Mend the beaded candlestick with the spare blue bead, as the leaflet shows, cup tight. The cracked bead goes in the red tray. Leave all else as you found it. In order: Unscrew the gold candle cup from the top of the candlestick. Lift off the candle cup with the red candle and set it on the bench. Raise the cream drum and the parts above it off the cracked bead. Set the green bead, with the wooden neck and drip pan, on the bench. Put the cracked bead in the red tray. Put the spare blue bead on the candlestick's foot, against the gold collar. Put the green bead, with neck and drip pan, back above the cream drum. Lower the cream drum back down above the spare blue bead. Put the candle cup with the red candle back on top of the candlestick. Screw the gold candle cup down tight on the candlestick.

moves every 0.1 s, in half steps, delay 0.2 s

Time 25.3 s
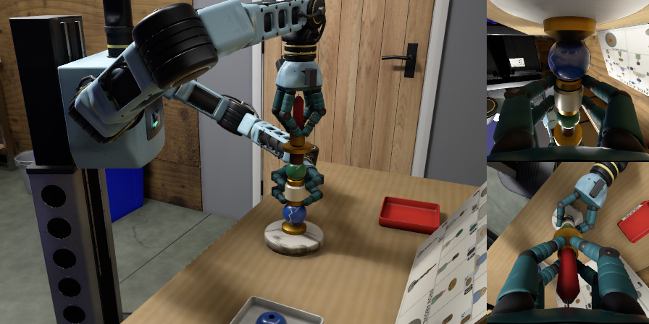C520 R526558458500600500589500546004t519491630i519511631m481508630r481491630e476513400 L526594459478500402598500478030t519524630i519478630m481474631r481528631e492582573

R497500500500366500500e510518498
R497500500500366500500m500502501
R499500502500366500500
R497500500500368500500e510514500
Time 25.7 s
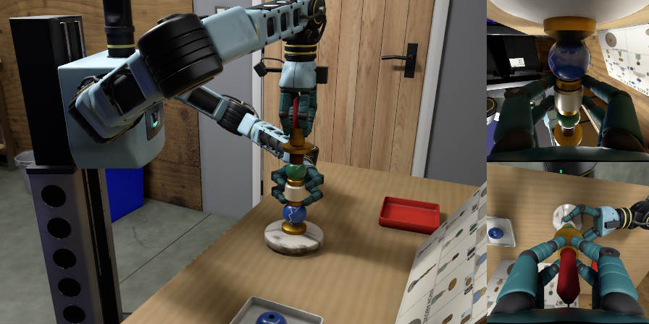C520 R526558458500600500526500597004t519490631i519511631m481509630r481491630e478516400 L526594459478500402598500478030t519524630i519478630m481474631r481528631e492582573

R497500500498368499500 Lt500492498i500516495m500523492r500476491
R497502500498366499500
R497502500498366499500e508516499
R497502500500366500500
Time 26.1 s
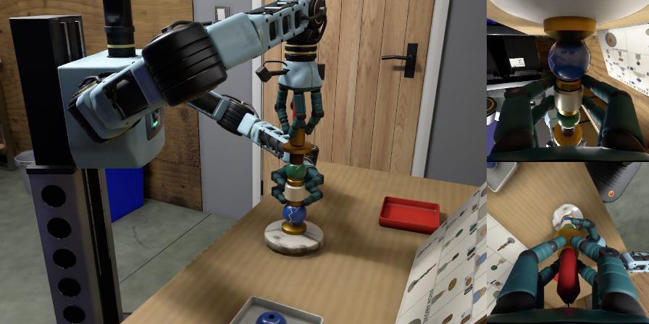C520 R526558458500600500447500585004t519490631i519511631m481509630r481491630e479519399 L526594459478500402598500478030t519524630i519478630m481474631r481527631e492582573

R497500500500366500500e507512501
R497502500500366500500
R497502500498366499500
R497502500500366500500e507514501
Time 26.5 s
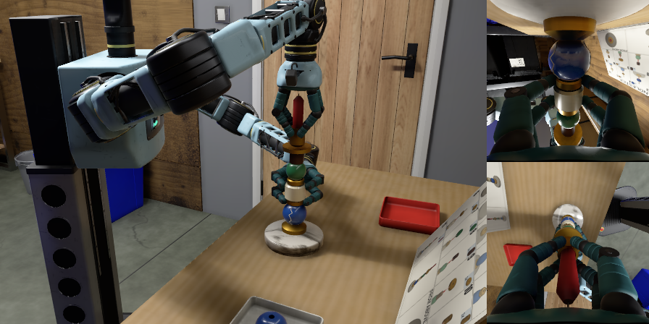C520 R526558458500600500402500519005t519490631i519511631m481509630r481490630e481521399 L526594459478500402598500478030t519524630i519478630m481474631r481527631e492582573

R497502500500392500500t500499500i500500499r500499501
R497500500500436500500t500496500i500503500m500505501r500496501
R499500502500498500500t500493500i500506500m500508501r500493501
R499500502500562500500t499493500i500507500r500493500
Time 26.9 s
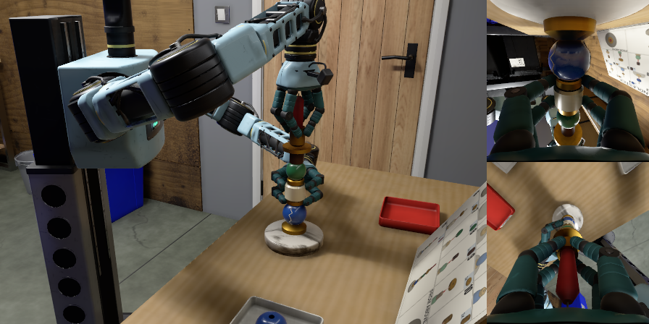C520 R526558458500600500415500448005t519490631i519511631m481509630r481490631e482524399 L526594459478500402598500478030t519524630i519478630m481474631r481527631e492582573

R499500502498608499500t499495500i500506500m500506500r500494500e496488502
R497500500498630499500t500498500i500503500m500503500
R497498500500636500500e493482502
R499498502500636500500
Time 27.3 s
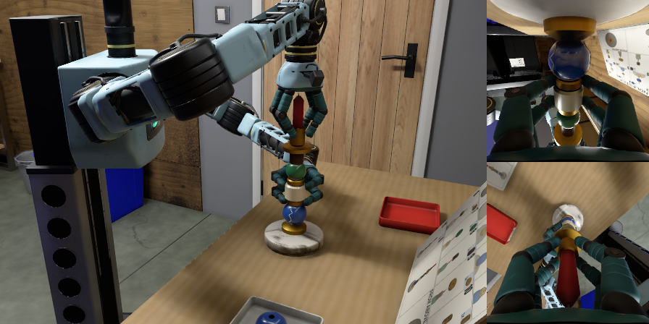C520 R526558458500600500401500483019t518482631i519518631m481517631r481483631e482523399 L526594459478500402598500478030t519524630i519478630m481474631r481527631e492582573

R499498502500636500500
R497498503500636500500r500501500e495484503
R497498503500636500500
R497498503500636500500e492480504
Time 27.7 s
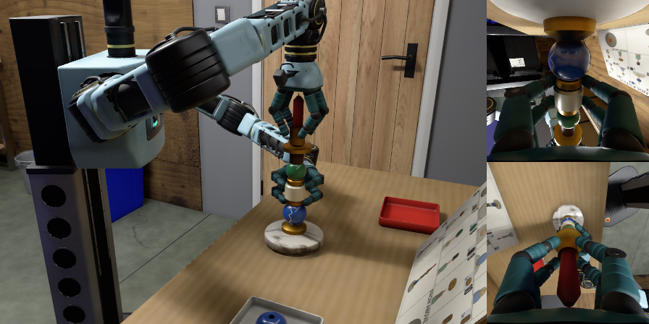C520 R526558458500600500421500562020t519482631i519518631m481518631r481481631e480521399 L526594459478500402598500478030t519524630i519478630m481474631r481527631e492582573

R497498500500636500500
R497498500500636500500
R497498500500636500500e493484505
R499498502500636500500
